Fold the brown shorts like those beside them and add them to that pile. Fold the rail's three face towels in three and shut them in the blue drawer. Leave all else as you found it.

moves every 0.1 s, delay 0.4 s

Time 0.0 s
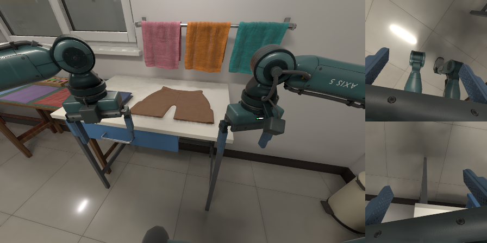C536 R539576319500600500401500484110e611532298 L450572323500600499599500516110e390527278

hold
B502501499
B509504495
B518508490
B527513485
B535517480
B543520476
B549523473
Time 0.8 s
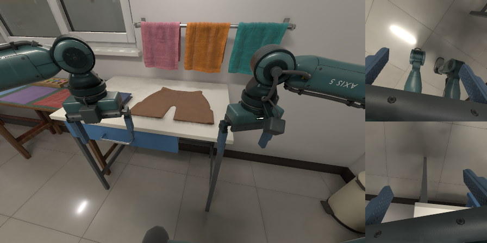C536 R539576319500600500401500484110e611532298 L450572323500600500599500516110e390527277

B555525469
B558527467
B562528465
B564529464
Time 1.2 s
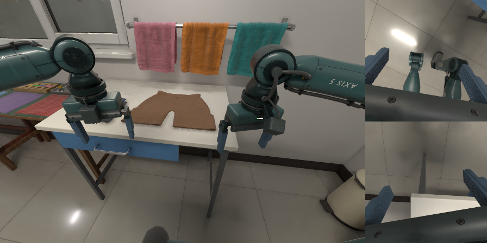C536 R539576319500600500401500484110e611532298 L450572323500600500599500516110e389527278

B564529464
B563528465
B561527466
B558526468
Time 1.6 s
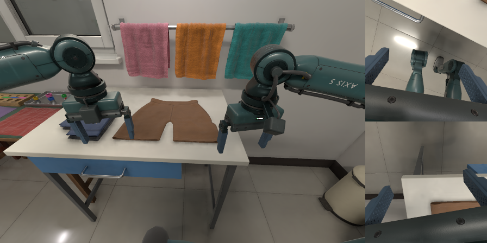C536 R539576319500600500401500484110e612532296 L450572323500600499599500516110e391527274

B554525470
B548522473
B541519476
B533515481
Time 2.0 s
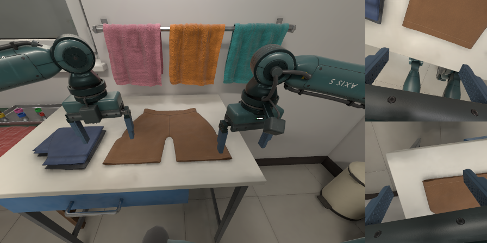C536 R539576319500600500401500484110e612532296 L450572323500600499599500516110e391527274

B525512486
B517508491
B508504495
hold
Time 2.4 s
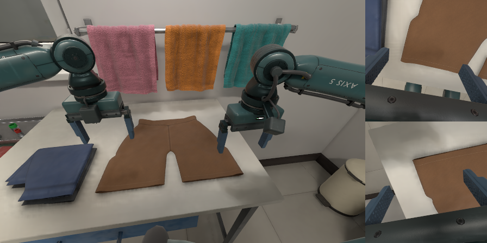C536 R539576319500600500401500484110e611532297 L450572323500600499599500516110e390527275

hold
hold
hold
hold
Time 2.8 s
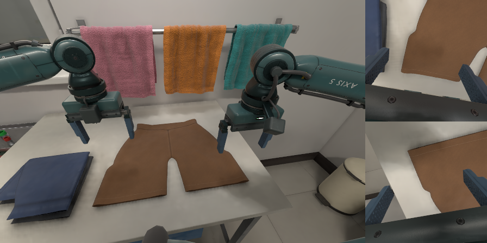C536 R539576319500600500401500484110e611532298 L450572323500600499599500516110e390527278

R500500500501500500495 L508500508502500500495
R499500500502500500487 L516501518505500501487
R499501501503500501500 L525502527507500501500
R499502501503500501487 L530503533509500502491
R499503500503499501500 L533505535510500502500
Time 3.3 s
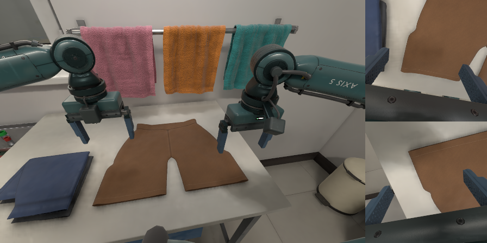C536 R539576319500600500401500484110e611532298 L450572323500600499599500516110e390527278

R499503500503499500491 L533507535511499501491
R499504500504500500500 L533509536511499501500e532500518
R499505500504500501491 L532510535511500502492e533499516
R500506500504500501500 L532510534511500502500
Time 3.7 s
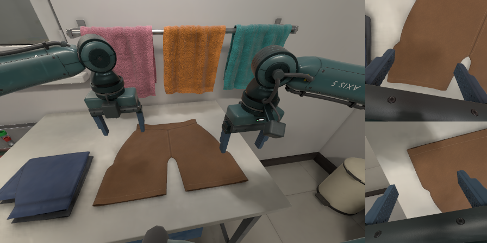C536 R539576319499600504401500484089e611532297 L459573333498600509599500516089e398526285

R500507500503500500492 L531511534511500501491
R500508500503500500500 L531512534511500501500
R499508500504499501491 L530513533511500502491
R500508500504499501500 L531513532511500502500
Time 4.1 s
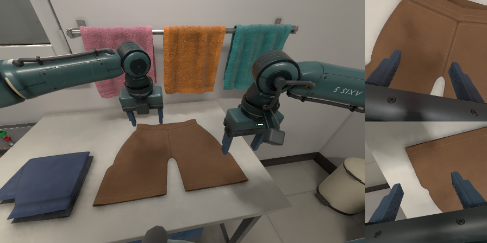C536 R538578319498600510401500483071e612533296 L475577350495597525599501517072e416527295

R500510499503500501493 L530514532510500501494
R500515499503500500500 L529517531509500501500e539511505
R500519499503500500496 L528519530509500501495
R501523499 L526519526508500501500
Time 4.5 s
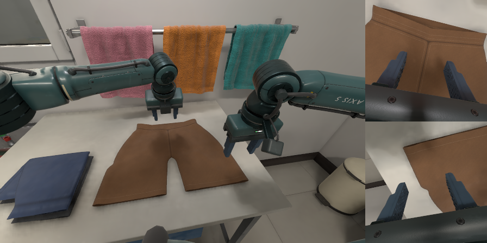C536 R538581319498599514401500483055e613534296 L486581362493592538599501517055e427529299

R501523498501500501500 L522519522506500501500
R500519498501500500500 L516515517505500501500
R500514499501500500500 L511511512504500501500
R500507500501500500500 L505506507
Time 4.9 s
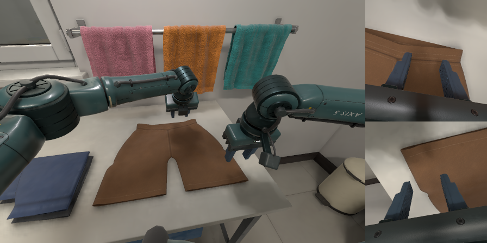C536 R538587318497598519402500483044e614537295 L498588375491586550599500517044e444534302

R500503500501500500497
R500500500500500500500
hold
hold
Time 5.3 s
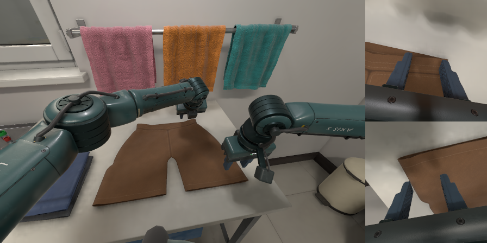C536 R538595318497598520402500482044e615540295 L506594383490582556598500517044e456541301

R500500500
hold
hold
R500501500 L501501500
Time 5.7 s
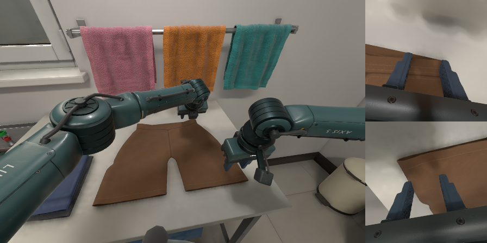C536 R538596318496598520402500483041e615541295 L506594383490582556599500517044e457541301

R500503500 L502503499
R500505500 L503505499
R500505500 L502506499
R500505500 L502506499
R500505500 L502505499500500499500
R500505500 L502505499
R500505500 L501506500
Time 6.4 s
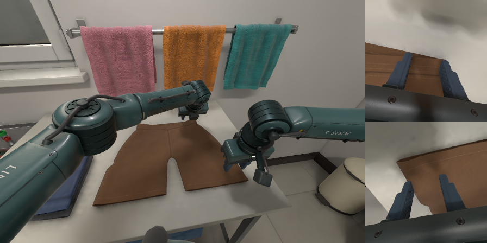C536 R538597318496598520402500482041e615541295 L507596383490582556599500517044e458542301

R500505500 L501507500
R500506500 L501506500
R500506500 L500505500
R500506500 L500505500
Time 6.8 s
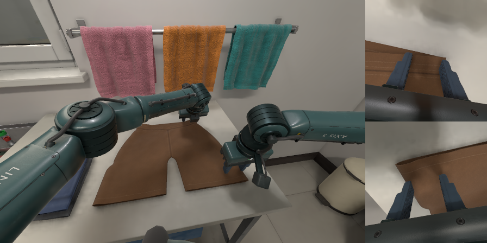C536 R538599318497598520402500482041e615542295 L508598383490582556599500517044e458543301

R500506500 L500506500
R500506500 L500507500
R500505500 L500506500500500500497
R500504500 L500505500500500500496
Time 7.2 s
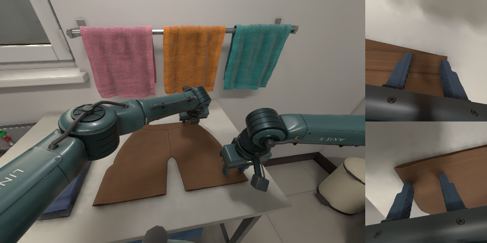C536 R538602318496598520402500482041e615543295 L508601383491582556599500517044e459545300

R500499500 L500500500500500500508
hold
hold
hold
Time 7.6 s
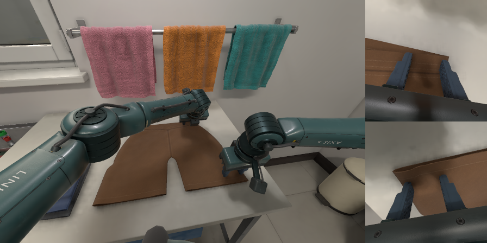C536 R538604318496598520402500482041e615544295 L508602383490582557599500517041e459546301

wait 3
R500501500 L500502500
R500503501
R500504501 L500503501
R500503501
R500503501 L500503501
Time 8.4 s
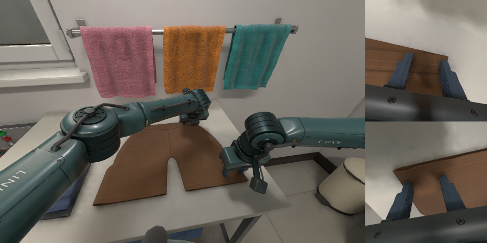C536 R538603318496598520402500482041e615544295 L508602383491582557599499517042e459546300

R500503501500501500500
hold
L500504501
hold
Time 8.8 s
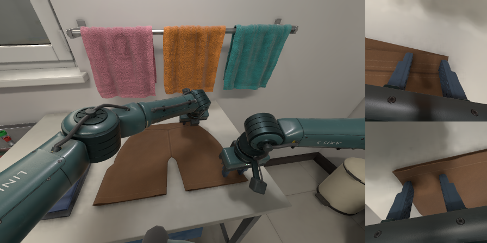C536 R538604318496598520402500482041e615544295 L508602383490582557599499517042e459546301

hold
R500503501500500500495 L499504501500500500495
R499503500
R498504500500500500493 L497503501499500500490
R498503500
R498503500500500499494 L497504501500500500494
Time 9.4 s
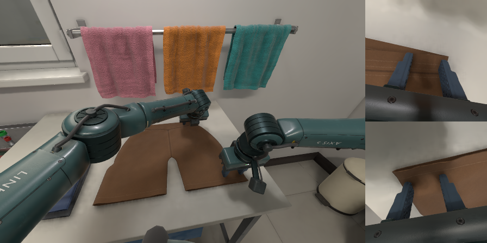C536 R538604318496598521401500483038e615544295 L508602383490582557598500517041e459546301

R497503500 L496504501
R497503499499500500494 L496504500500500500494
R498504499 L496504500
R498504500500500500495 L497504500499500500494
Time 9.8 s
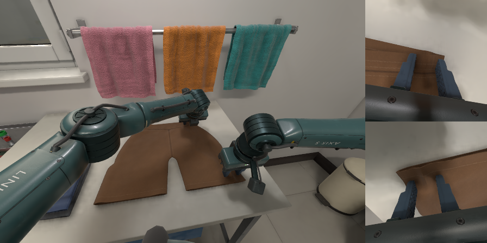C536 R537604318496598521401500483027e614544295 L507602383490582557599500517028e459546301

R497503499 L496504501
R498503499499500500494 L497504501499500500494
R498504499 L496504500
R498503500499499500497 L496504500500500500496
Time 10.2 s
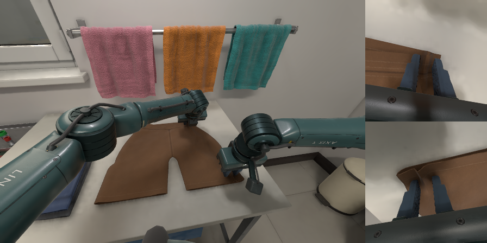C536 R536604318496598521401500483017e613544297 L506602383491581557599499517018e457546301

R497503499 L496504501
R497504499500500500495 L496504501
R497504499 L495504501
L495504501
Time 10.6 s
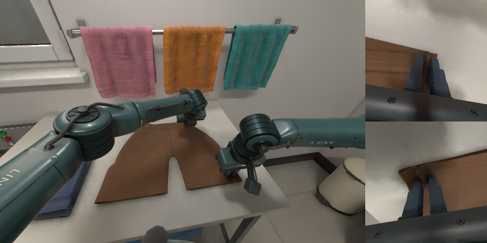C536 R535604318496598521401500483007e612545298 L505602383491582557599499517007e455546301

hold
R499503499
hold
hold
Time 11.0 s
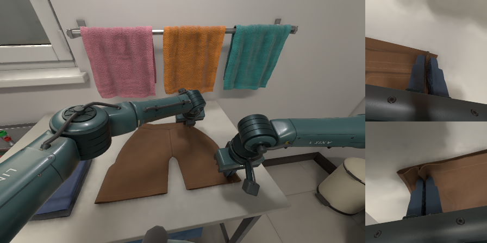C536 R534604317496598522401500483003e611545298 L504602383491582557599499517007e454546302

R500504500
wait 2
R499496499 L497501501499499501500
R498488499499500499500 L497497501
R496479499 L496491500
R494473499 L496486500
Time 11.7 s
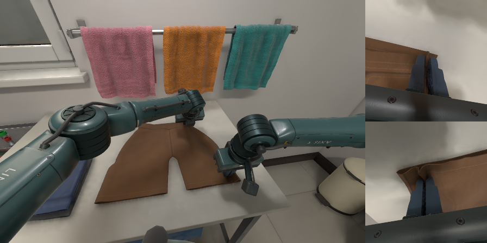C536 R534604317496598521401500483003e611545299 L504602383491582557599499517007e453546302

R492471498499500500500 L495484500500500501500
R491472498 L495486500
R488473498 L494487499
R486474498 L493487499
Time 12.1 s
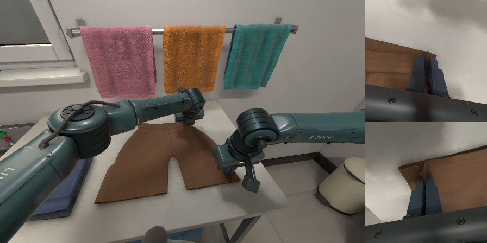C536 R533599317497598521401500483002e610543299 L503601382490582556598500518007e453545301

R484475497 L491488499
R481475497 L490489499
R479477496e477483513 L489489499
R477480496e476481512 L489490499
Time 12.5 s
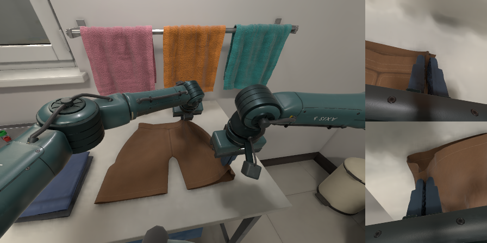C536 R528586316497598520401500483002e605536304 L501594382489582556598501518007e449540302

R477483496500499499500e474484512 L488492499500500499500
R476486496500500498500 L488493498500501498500
R475487496500501498500 L488493498500502497500
R475489495500501497500 L488494498501503497500e478495498
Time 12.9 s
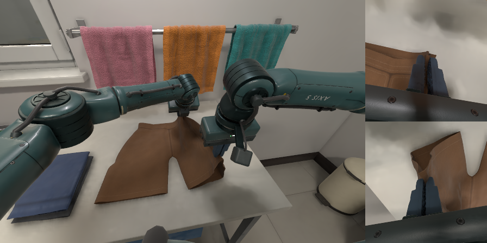C536 R522577315497598520401500483002e598531308 L497590381490582556598501517007e445538302

R473490496500500497500 L487495499501503497500e478493497
R472491496501500497500 L486496498501502496500e479497498
R474493495501500497500 L487498498500502497500e480501497
R476495495500501497500e471485502 L489498498500502497500e483500497
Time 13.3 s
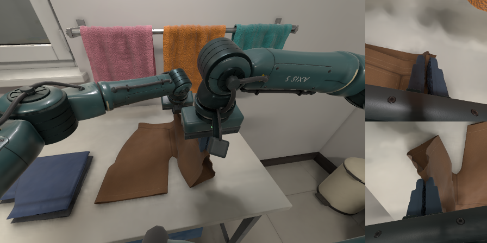C536 R512570313500598520401503484002e586525313 L492586380493582556599498516007e438536302

R482498497e478484498 L491499499
R487499498500500499500e486489498 L493499500501501499500
Re492493498 L497500500
R498499499
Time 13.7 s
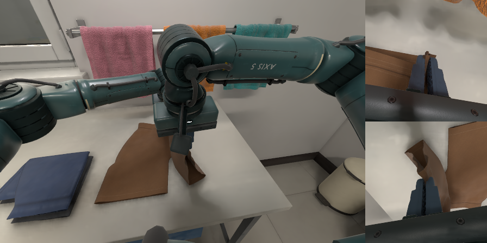C536 R500567311504598521402508484002e571520316 L487585380499582557599493512007e429535300

hold
hold
hold
hold
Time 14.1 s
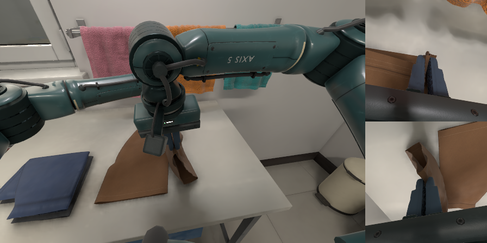C536 R495566310507597521402510485002e565515315 L484584379501582558599491511007e425535299

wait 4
R492501499500500499500 L496500500500500499500
R484501497501501498500 L492500499500501498500
R475503495501501497500 L488502498501502497500
R471505495501501497500 L487503497501503496500
R470507494501500497500 L486504498501503496500
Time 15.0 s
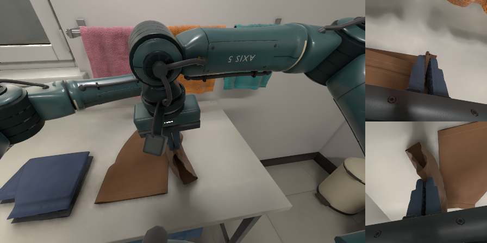C536 R494566310507598521402510485002e563515315 L484584379501582558599491511007e424535299

R471509494501500497500 L485504498501502496500
R473510495501501497500 L487504498501502496500
R474512496500501497500 L487505498501503496500
R475514496500501497500 L488507498501503496500
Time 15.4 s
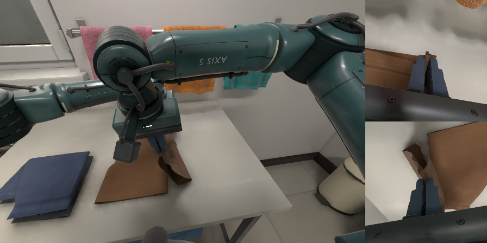C536 R484568309511597522402514486002e549514315 L479585378507581558599486507007e416537297

R477516496501500497500 L489509498501503496500
R477520496501500497500 L489511498501503496500
R478523496500501497500 L489512498500502496500
R481526497500501496500 L491512499500502496500
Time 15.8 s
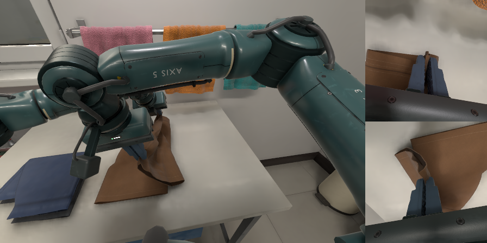C536 R474572307515596523403519487002e538515314 L474587377513580559598481504007e410539294

R484527497501501496500 L493513499501503496500
R487528498501501497500 L495513499501503496500
R490528498501501497500 L495511500501503496500e492506495
R493526499500501496500 L498509500501503496500
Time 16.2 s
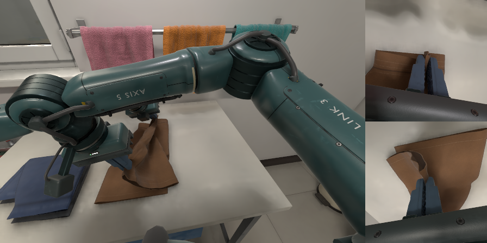C536 R463581305521595524404524489002e523521310 L469591376521578559597474500007e403544290

R495523499500500496500 L498507500501502496500
R497518499500500497500 L500506500500502497500
R499513499 L500505501500502498500
R500507500
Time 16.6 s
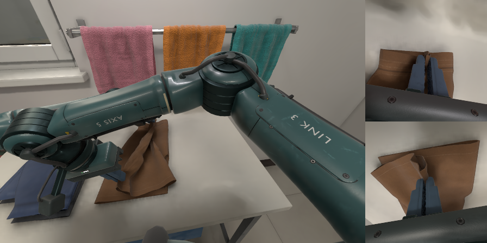C536 R459591304526593525405529490002e517526308 L467595376527576559595469495007e400546289

L500501500
hold
hold
hold
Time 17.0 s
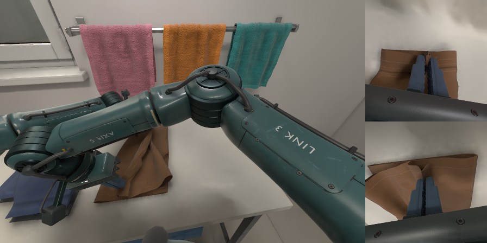C536 R457599304530592525406533491002e512530306 L466598376533574558593465492007e398548287

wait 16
R499500500500500500510
R497500499500500502507 L497500500500498502503
R493500499500499505522 L493500499500497504521
R490501499499499509500 L489500497499495507500
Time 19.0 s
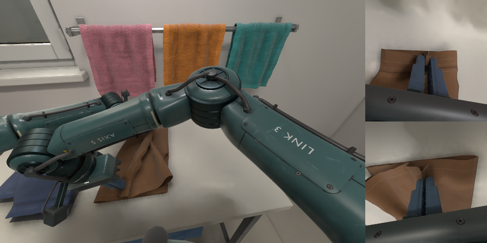C536 R457599304530592525406533490002e512530306 L467598376533574558593465492007e398548287

R487501498498498511500 L486501497499494508513
R486501498498498510500 L486501496499494508500
R485501498499498508500 L485501496499495508500
R485501498499498508500 L484500496499495507500
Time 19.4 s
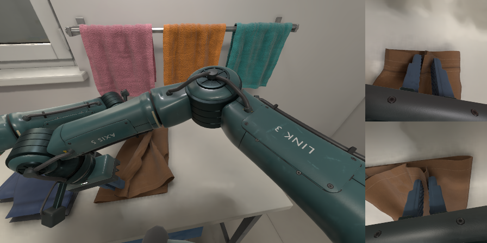C536 R455599303523594525404527489019e513530307 L464598375526576559595470496026e398546287

R485501498499499507500 L485500497499495507500
R485501498499499507500 L485500497499496506500
R485500498499499507500 L485500496499497505500
R485499498499498506500 L485500496499497503500e496494497
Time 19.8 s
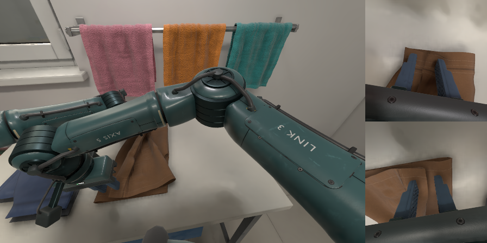C536 R449600302510597523402514486026e515531308 L458598374513579559598481504030e398544287

R485499498499498506500 L486500497499497503500
R487500498499499506500 L487499497499498503500
R490499498499499506504 L488499497499498503504
R494498499499499505500 L491498497499498503500
